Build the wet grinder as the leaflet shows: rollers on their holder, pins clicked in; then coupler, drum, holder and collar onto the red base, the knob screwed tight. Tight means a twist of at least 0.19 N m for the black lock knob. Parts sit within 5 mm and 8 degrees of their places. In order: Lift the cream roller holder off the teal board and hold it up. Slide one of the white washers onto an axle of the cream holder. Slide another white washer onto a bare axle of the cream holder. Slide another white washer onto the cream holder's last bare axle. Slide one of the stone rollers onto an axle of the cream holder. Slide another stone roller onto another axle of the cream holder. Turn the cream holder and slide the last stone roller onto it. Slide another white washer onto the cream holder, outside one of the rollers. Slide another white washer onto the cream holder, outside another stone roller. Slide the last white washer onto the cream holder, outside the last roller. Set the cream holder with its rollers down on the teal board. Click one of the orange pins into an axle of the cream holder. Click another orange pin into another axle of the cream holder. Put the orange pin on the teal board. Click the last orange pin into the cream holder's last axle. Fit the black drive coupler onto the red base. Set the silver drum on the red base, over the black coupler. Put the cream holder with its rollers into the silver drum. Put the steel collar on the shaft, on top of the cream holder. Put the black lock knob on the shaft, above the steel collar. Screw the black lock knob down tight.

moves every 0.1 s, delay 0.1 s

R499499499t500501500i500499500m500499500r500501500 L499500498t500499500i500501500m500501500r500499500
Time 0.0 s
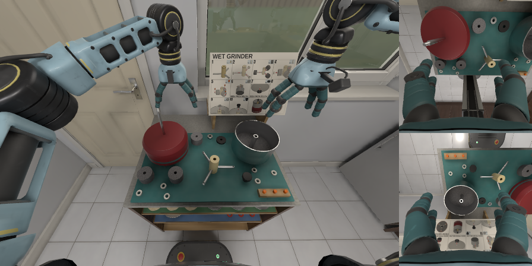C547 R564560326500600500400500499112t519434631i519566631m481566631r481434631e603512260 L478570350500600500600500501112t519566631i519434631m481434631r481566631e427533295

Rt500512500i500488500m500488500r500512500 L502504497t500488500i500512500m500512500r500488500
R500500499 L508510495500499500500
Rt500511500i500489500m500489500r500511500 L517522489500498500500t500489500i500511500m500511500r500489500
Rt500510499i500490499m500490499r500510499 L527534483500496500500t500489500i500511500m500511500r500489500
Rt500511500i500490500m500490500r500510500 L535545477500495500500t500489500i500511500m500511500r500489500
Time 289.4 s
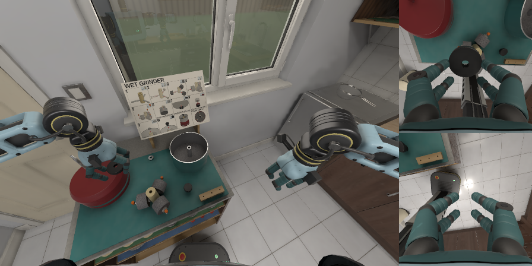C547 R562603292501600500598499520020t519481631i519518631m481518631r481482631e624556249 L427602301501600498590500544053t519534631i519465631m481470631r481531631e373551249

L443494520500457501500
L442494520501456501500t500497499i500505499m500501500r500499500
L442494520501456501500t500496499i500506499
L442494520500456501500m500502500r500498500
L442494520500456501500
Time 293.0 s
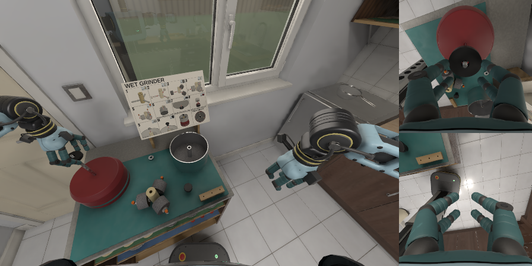C547 R562602292501600500598499520020t519481631i519518631m481518631r481482631e624556249 L381611319505600500490500599053t519534631i519465632m481469631r481532631e372554242

L496517498503500473500i500505499
L495516498503500468500m500499500r500501500
L494515499504500466500
L493516499505499466500i500503500e502504515
L493518499505499467500t500498499m500499500r500501500e504506521
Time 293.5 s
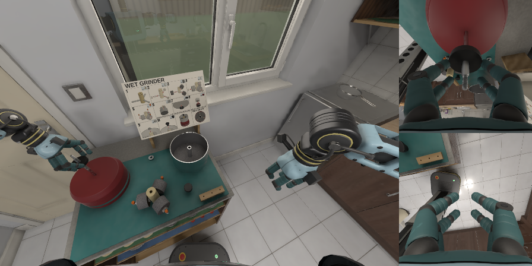C547 R562602292501600500598499520020t519481631i519518631m481518631r481482631e624556249 L380618319543590503490501600052t519534631i519466631m481469631r481532631e372556242

L494524499504499473500m500499500r500501500e507509526
L496531499504499481500
L498538500503499489500t500498500
L500543499t500497500i500506499m500502500r500498500
L500542499t500496500m500503500r500497500
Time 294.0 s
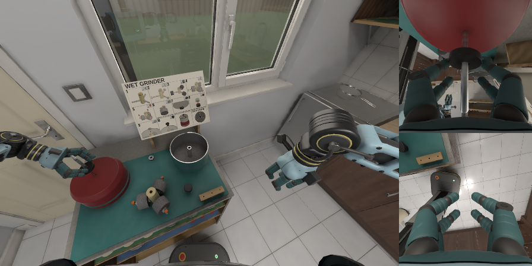C547 R562603292501600500598499520020t519481631i519518631m481518631r481482631e624556249 L378630319569572507490500599052t519533631i519465631m481468631r481532631e374560252

L501536499t500497500m500502500r500498500
L501527499500500501500i500505500
L501517499t500498500i500504500m500499500r500501500
L501509499
Lt500499500i500503500m500498500r500502500
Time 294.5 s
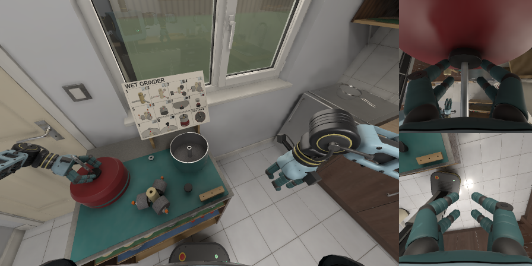C547 R562603292501600500598499520020t519481631i519518631m481518631r481482631e624556249 L378643319570571507490500599051t519533631i519466631m481470631r481531631e378567258

hold
hold
R495503506501500500500 Li500502500
R489508514503501500500 Lt500499500i500501500
R479515528505502501500 Lt500501500i500499500
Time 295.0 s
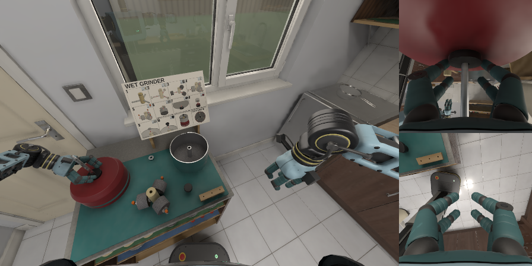C547 R561603293501600501598499520020t519481631i519518631m481518631r481482631e624557250 L378643319569572507489500599052t519534631i519466631m481468631r481532631e378567259

R470522541508502501500 Lt500503500i500497500m500497500r500503500
R463527551509503501500 Lt500505500i500495500m500495500r500505500
R458530556511503501500 L499497499t500508500i500491500m500490500r500509500
R456531558512503502500 L493491498t500506500i500494500r500508500
R455531559512503502500 L485482497
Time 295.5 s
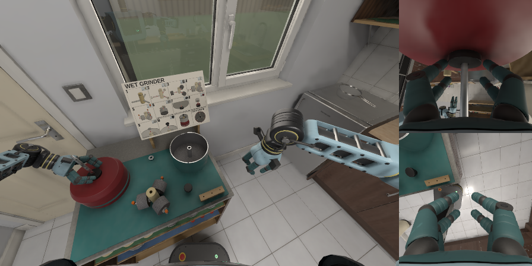C547 R546614313500599511599498515020t519481631i519518631m481518631r481482631e613567271 L378642319569572508489500599066t519541631i519459632m481461631r481539631e378567258

R455531559513503502500 L476471496
R455532559513503502500 L471461496501501500500
R455532559513503502500 L476451497503503502500
R455532560513503502500 L489444499505505504500t500494500i500505500m500507501r500493501
R456532560513503503500 L508436502509508507500t500488500i500511500m500513501r500487501
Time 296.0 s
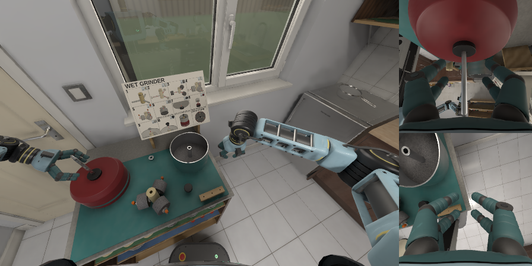C547 R528627338499597526599498511020t519481631i519518631m481518631r481482631e596575286 L368627318568573508491497600067t519541631i519458631m481459631r481541631e377562256

R457531559513503503500 L525430504512510509500t500488500i500511500m500512500r500488500
R460531554512503503500 L537426506515512510500t500488500i500512500m500512500r500488500
R464531548511503502500 L543424507516513511500t500488500i500512500m500513500r500487500
R473527536509502502500 L545424508517514511500t500488500i500513500m500512500r500488500
R483521524507501501500 L546425508517514511500t500494500i500508500m500506500r500494500
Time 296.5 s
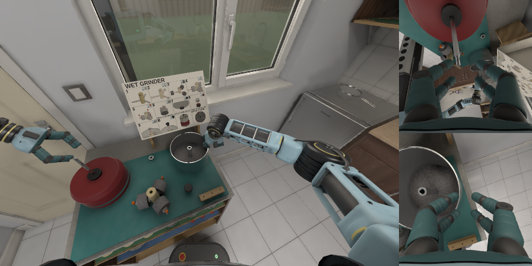C547 R513639358498593537600499506020t519481631i519518631m481518631r481482631e579580293 L379602321559579512507480598035t519524631i519473632m481476632r481524632e372555243

R491513512 L549430509517515512500t500496500i500506500m500504500r500496500
R497506505 L554438509517517514500t500497499i500504499m500505499r500495499
R500502501502500501500 L562452511518521517500t500493498i500509497m500510497r500490497
L569467514519524520500t500499500i500502500m500501500r500499500
L575479516520526522500e506486525
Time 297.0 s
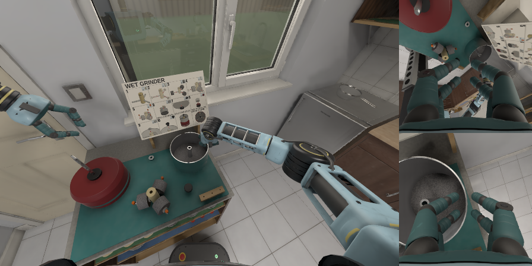C547 R510643363498591542600500506020t519481631i519518631m481518631r481482631e572582294 L399578326546587520535462586016t519515630i519483630m481485630r481515630e372552240

L579488516520528524500t500503501r500504501e509482531
L579495515520528524500e511482534
L577504514519528524500
L571519513516526523500
L564535512513523521500
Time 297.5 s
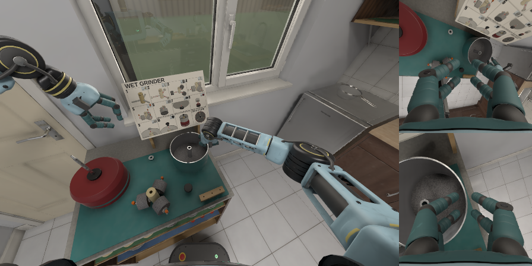C547 R509643363498591542600500506020t519481631i519518631m481518631r481482631e571582294 L431576333522592531578464551019t519518631i519482631m481482631r481518631e377545256

L557551511510521520500
L552562510508519518500
L549569509507519518500e528505544
L548572508506518517500
L545572509506517517500
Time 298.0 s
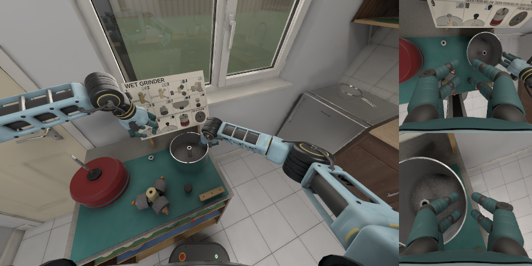C547 R509643363498591542600500506020t519481631i519518631m481518631r481482631e571582294 L452600339507593537596484524019t519518631i519482631m481482631r481518631e387545273

L541570511505516516500
L530566516505513513500
L518561521504509509500
L503555527503505505500
L493550531e520521514
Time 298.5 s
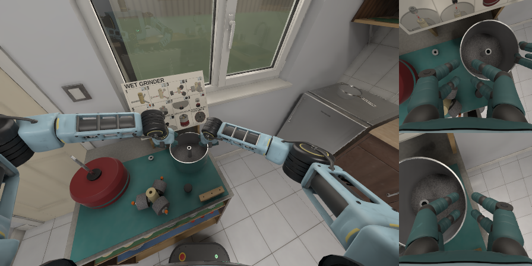C547 R509643363498591542600500506020t519481631i519518631m481518631r481482631e571582294 L463623345498591541600499508019t519518631i519482631m481482631r481518631e398551285

L487547533
L485543532
L487535527
L490526520
L493515511
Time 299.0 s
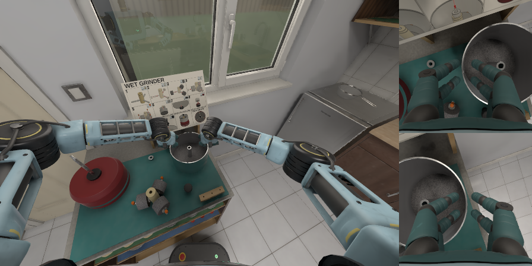C547 R509643363498591542600500506020t519481631i519518631m481518631r481482631e571582294 L459641358497591542600500506019t519518631i519482631m481482631r481518631e406560290

hold
L497503501500500500500
hold
hold
hold
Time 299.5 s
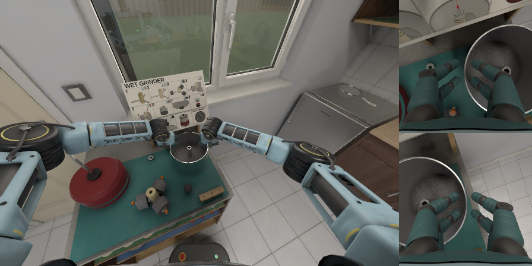C547 R509643363498591542600500506020t519481631i519518631m481518631r481482631e571582294 L457643360497591542600500506019t519518631i519482631m481482631r481518631e406561290

R501504499 L500504498
R501510499 L501510498
R501518499 L500518498
R500524499 L500524499
R500527499 L500527499
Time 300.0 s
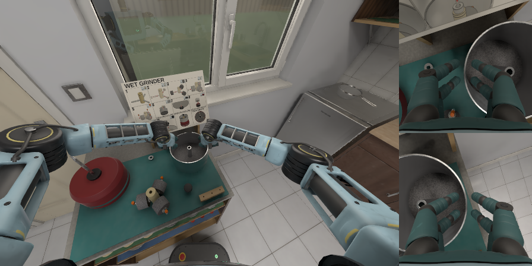C547 R509646363498591542600500506020t519481631i519518631m481518631r481482631e571583293 L457646360497591542600500506019t519518631i519482631m481482631r481518631e407563291

R501527499 L501526499
R501522498 L501521499
R501515498 L500515499
R500508498
hold
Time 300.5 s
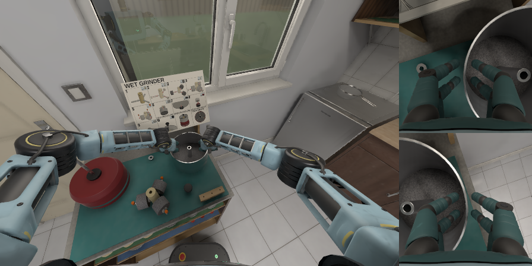C547 R509656363498591542600500506020t519481631i519518631m481518631r481482631e568587292 L457656360497591542600500506019t519518631i519482631m481482631r481518631e410568291

L500501498
Rt500504500i500495500m500496500r500505500 Lt500495500i500506500m500505500r500495500
hold
Ri500495500 Lt500495500m500506500
Rt500504500i500495500m500496500r500505500 Lt500495500i500506500m500506500r500495500
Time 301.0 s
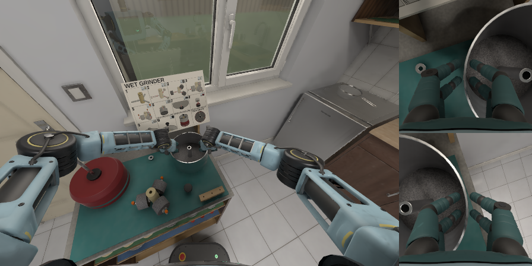C547 R509656363498591542600500506014t519485631i519514631m481515631r481485631e568587292 L457656360497591542600500506011t519514631i519486631m481486631r481514631e410568291

Rt500504500i500495500m500496500r500505500 Lt500495500i500506500m500506500r500495500
Ri500495500m500496500 Lt500495500i500506500m500506500r500495500
Rt500504500i500495500m500496500r500505500 Lt500495500i500506500m500506500r500495500
Rt500504500i500495500m500496500r500505500 Lt500499500i500501500m500501500r500495500
Ri500500499m500496500r500505500 Lt500495497i500509496m500508496r500493497
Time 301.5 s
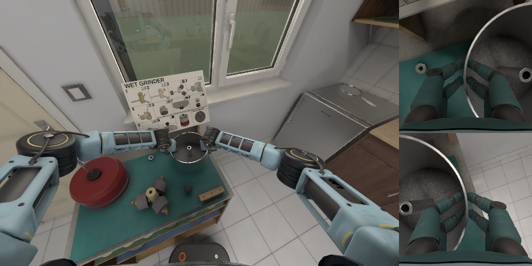C547 R509656363498591542600500506003t519490631i519509631m481510631r481491631e568587292 L457656360497591542600500506000t519509632i519492632m481492632r481509631e410568291

Rt500504500i500501499m500496500r500504500 Lt500484491i500524485m500524485r500478487
Rt500504498i500491496m500493497r500508496 Lt500475484i500537472m500537472r500466474
Rt500514492i500474486m500478487r500523486 Lt500473482i500539468m500539468r500463470
Rt500522486i500462474m500465474r500534474 Lt500474483m500538470
Rt500524484i500461469m500462470r500537469 Lr500464471
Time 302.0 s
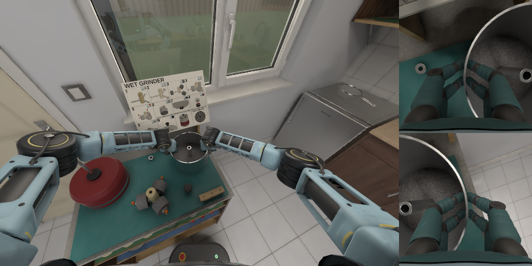C547 R509656363498591542600500506000t519493630i519507630m481508630r481494631e568587292 L457657360497591542600500506000t518506630i519494631m481494631r481506630e410568291

Ri500462470m500463471
Rr500536470
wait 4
R500498498 L500497498
hold
hold
hold
R500494498 L500494498
R501489498 L500489498
R501480498 L500480497
R501470497 L501470496
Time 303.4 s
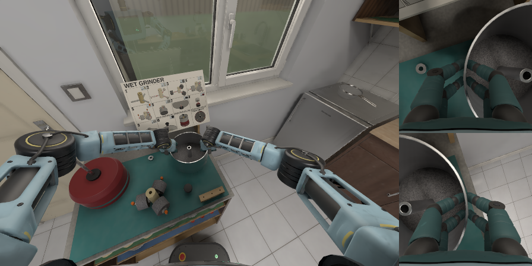C547 R509655362498591542600500506000t518494629i519506630m481507630r481495630e569586291 L457655359497591542600500506000t518507630i519494631m481494631r481506630e409567290

R502463495 L501463495
R502457495 L501458495
R502449495 L502449495e491476498
R502444496e505487505 L501444495e492474497
R502439496e507479506 L501439495e492473497
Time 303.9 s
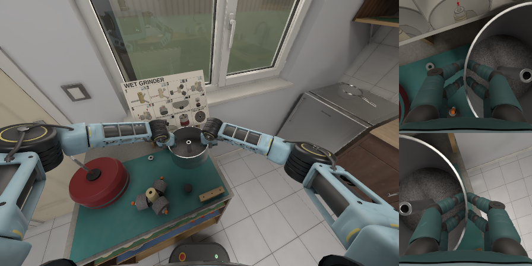C547 R510641362497591542600500506000t518494629i519506630m481507630r481495630e572582293 L458641358497591542600500506000t518507630i519494631m481494631r481506630e406561289

R502436496e505475507 L501436495e492473495
R502434496e504472508 L501434495e494473495
R502433496e502473508 L501433495e495474496
R502432496e500473508 L501433496e496474496
R502432496e498472507 L501433495e498475495
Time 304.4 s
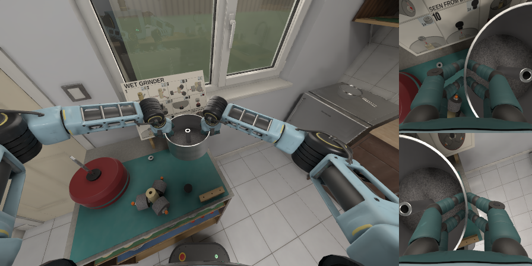C547 R510615361497591542600500506000t518494629i519506630m481507630r481495630e576571295 L458614357497591542600500506000t518507630i519494631m481494631r481507630e401548286

R501432496 L501433495e500475496
R502432496 L502433495e501476496
R504434495 L503434495e504476497
R507438495 L507438494
R517448494t501523485i500463471r500537469 L517448493
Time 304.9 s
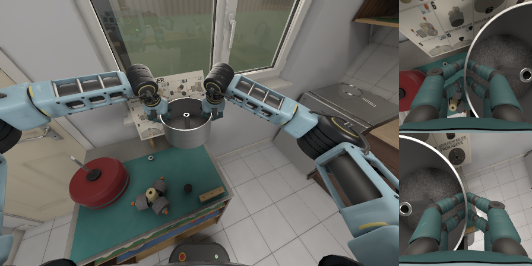C547 R510592360497591542600500506000t518494629i519506630m481507630r481495630e575563297 L458592357497591542600500506000t518507630i519494631m481494631r481507630e400541284

R529461492 L529461492
R544476491 L544476491t500475485r500463470
R556488490 L555488489
R562495489 L562495488
R564498488 L563498487
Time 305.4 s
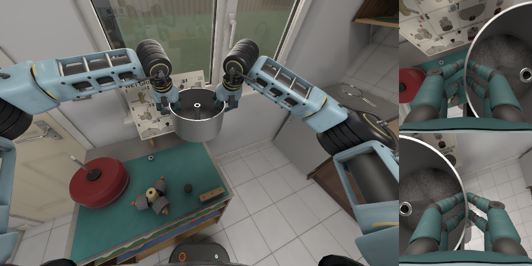C547 R524581358497591542600500506000t519494629i519506630m481507630r481495630e584557295 L472581355497591542600500506000t518507630i519494631m481494631r481507630e409534287

R562498488 L561499487
R557498488 L556499487
R546498490 L545498489
R533497492 L532498491
R519496494 L518497493
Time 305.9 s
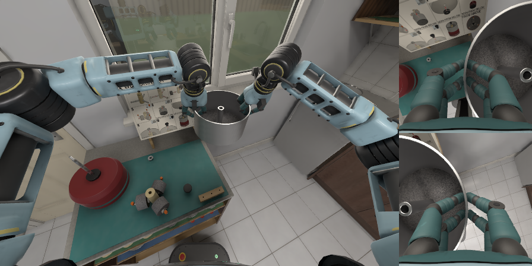C547 R547582355497591542600500506000t519494629i519506630m481507630r481495630e601559283 L495582351497591542600501506000t518507630i519494631m481494631r481507630e427533294

hold
hold
R499496497
hold
hold
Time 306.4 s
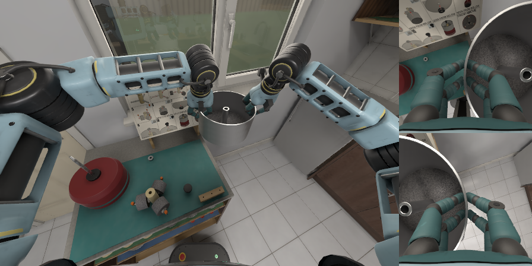C547 R550582355497591542600500506000t519493629i519506630m481507630r481495630e604559282 L498582351497591542600500506000t518507630i519494631m481494631r481507630e430533294

B499504505
B496514519
B492527537
B488537550
B487540554
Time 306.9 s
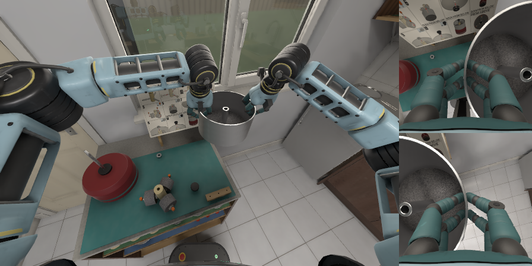C548 R548583354497591542600501506000t519493629i519506630m481507630r481495630e599559281 L496582350497591542600501506000t518507630i519494631m481494630r481507630e425533293

B488537549
B492527536
B496513518
B498509513
B498519524
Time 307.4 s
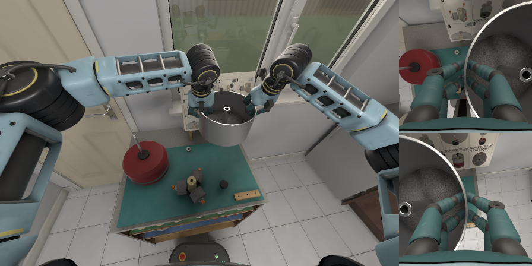C547 R552582355498591542600499506000t519493629i519506630m481507630r481495630e608560282 L500582351498591542600499506000t518507630i519494631m481494631r481507630e435533296

Lr500463469 B498532541
Rt500523486i500464472m500463470 B496541553
B496543554
B497537545
B498523528
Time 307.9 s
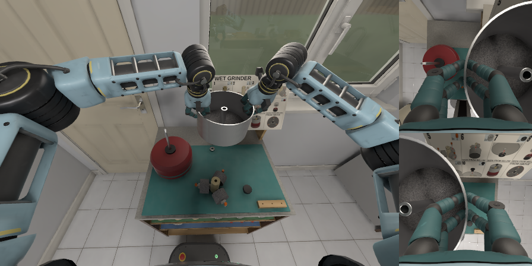C548 R549582354498591542600499506000t518493629i519506630m481507630r481495630e608559280 L497582350498591542600499507000t518507630i519494631m481494631r481507630e434533294

B499510513
B501511516
B503523532
B504536548
B505543555
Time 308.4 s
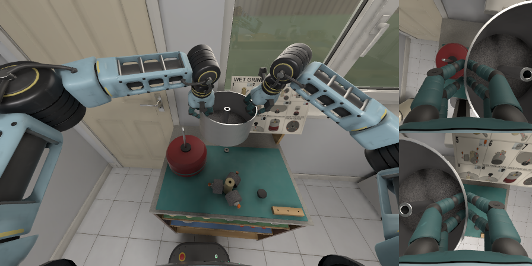C547 R548583355496591542600502506000t518493629i519506630m481507630r481495630e594559283 L496582351495591542600502506000t518507630i519494631m481494631r481507631e421533295

B505542551
B504532538
B502516519
hold
hold
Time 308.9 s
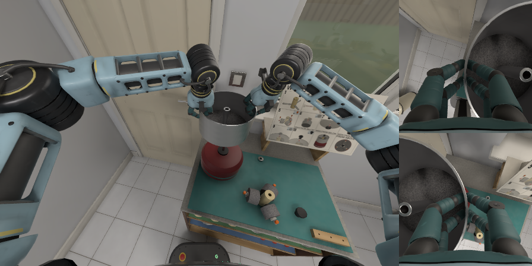C547 R553582354498591542600499506000t518493629i519506630m481507630r481495630e610559280 L501582350498591542600499506000t518507630i519494631m481494631r481507630e436533294

hold
Lt501476485r499462468
hold
hold
hold
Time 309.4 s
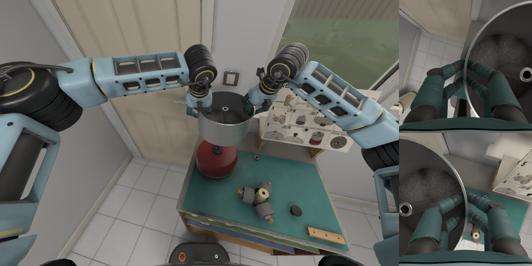C548 R549582355498591542600500506000t518494629i519506630m481507630r481495630e603559282 L497583351497591542600500506000t519507630i519494631m481494631r481507630e429533293

Ri500464473r500537468
hold
hold
hold
hold
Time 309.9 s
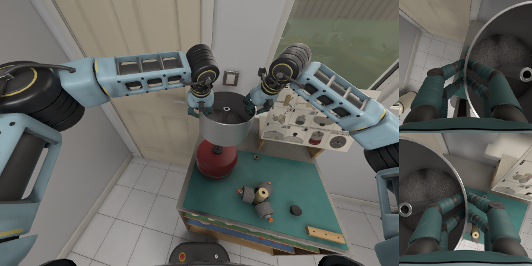C547 R550582355497591542600500506000t518493629i519506630m481507630r481495630e602559282 L498582351497591542600501506000t519507630i519494631m481494631r481507630e428533294

hold
hold
R501497496 L501497496
R499499497 L499498497
R496500498 L496500498
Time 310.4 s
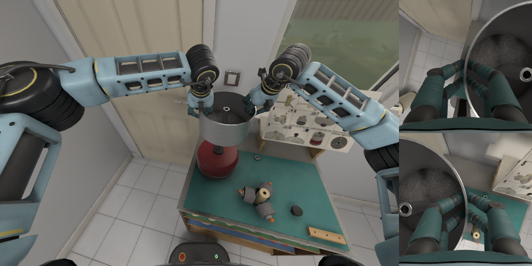C547 R550582355498591542600500506000t518493629i519506630m481507630r481495630e603560282 L498582351497591542600500506000t519507630i519494631m481494631r481507630e430533294

R493500498 L492501498
R492500497 L491501497
R493500496 L493501496
R496501496 L496502496
R498503496 L498503496
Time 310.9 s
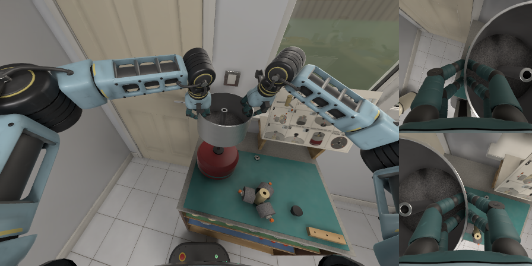C547 R548584355498591542600500506000t518494629i519506630m481507630r481495630e603560282 L496584351497591542600500506000t519507630i519494631m481494631r481507630e428534294

R499504496 L499503496
R499504497 L499504496
R499503497 L499504497
R498504497 L498504497
R498503497 L498503497
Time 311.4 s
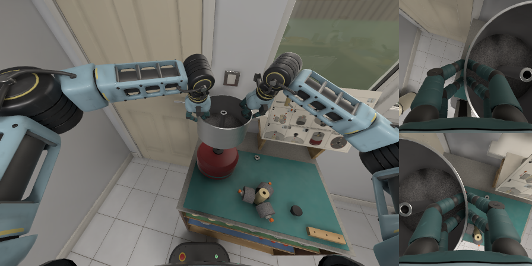C547 R548588355498591542600500506000t518494629i519506630m481507630r481495630e603561282 L496588351497591542600500506000t519507630i519494631m481494631r481507630e428536295

R498503496 L498503496
R498503496 L498503496
R498504497 L498504496
R498504497 L498504497
R499504497 L498504497t500476486i500538468r500462467
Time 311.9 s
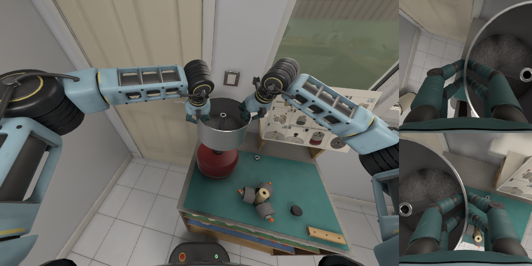C547 R548591355498591542600500506000t518494629i519506630m481507630r481495630e603563281 L496591351497591542600500506000t519507630i519494631m481494631r481507630e427537295

R499503497 L498503497
R498503497 L498503496
R499496497t501522487i499464473m499463469r499537467 L498496497
hold
hold
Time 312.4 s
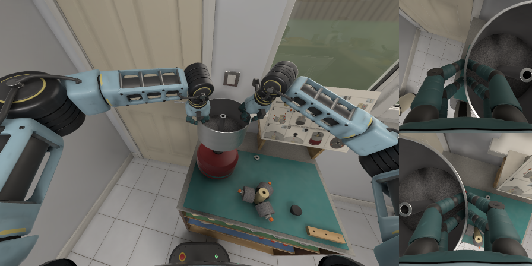C547 R548591355497591542600500506000t519493629i519506630m481507630r481495630e603563282 L496591352497591542600500506000t519507630i519494631m481494631r481507630e427537296

L498496498
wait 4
R499495497 L499495497
R499494498 L499494497
R500493498 L500494498
R501494498 L501495498
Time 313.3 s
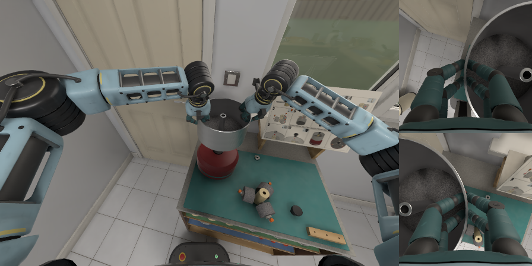C547 R548591355498591542600500506000t519493629i519506631m481507630r481495630e603563281 L496591351497591542600500506000t519507630i519494631m481494631r481507630e428537295

R501497497 L501497497
R501500497 L500500497
R500502497 L499502496
R499502497 L499503497
R499501497 L498502497
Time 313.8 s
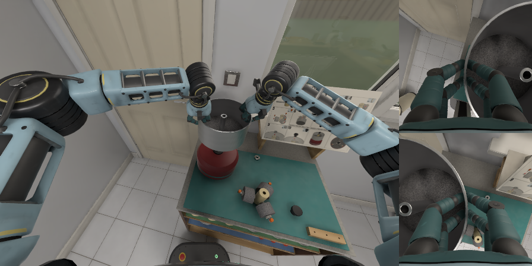C547 R549592355497591542600500506000t519493629i519506631m481507630r481495630e604563281 L497592351497591542600500506000t519507630i519494631m481494631r481507630e428538295

hold
hold
hold
R499497497
R499499497 L499500497
R500504498 L499504498
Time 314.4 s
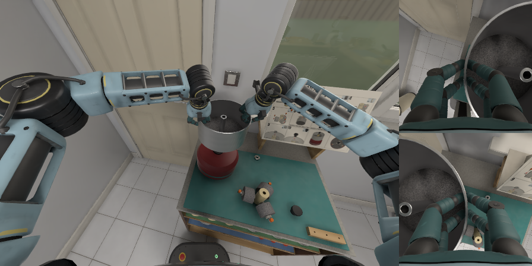C547 R549593355497591542600500506000t519493630i519506631m481507630r481495630e604563281 L497593352497591542600500506000t519507630i519494631m481494631r481507630e428538296

R500513498 L499514498
R500522498 L499523498
R500531498 L499532497
R500537498 L499537498m500537471r500462466
R500540498 L499540498
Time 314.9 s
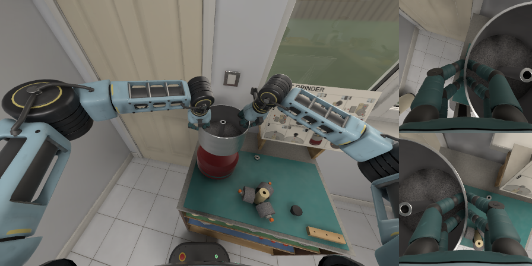C547 R549602356498591542600500506000t519493630i519506631m481507630r481495630e605566280 L497602352497591541600500506000t519507630i519494631m481494631r481507630e429541297

R500541498 L499540498
R500537498 L499537498
R500532498 L499532498
R500525498 L499525498
R500519498 L499518498
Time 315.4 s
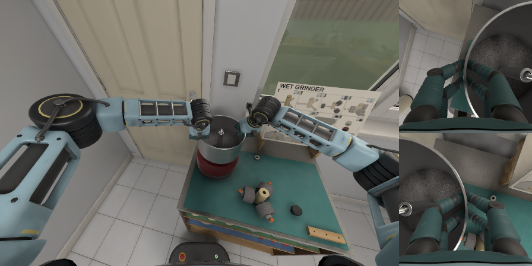C547 R549618356498591542600500506000t519493630i519506631m481507630r481495630e605572278 L497618352497591542600500506000t519507630i519494631m481494631r481507630e430549298

R499512498 L499512498
R499508498 L499507498
L499503498
hold
hold
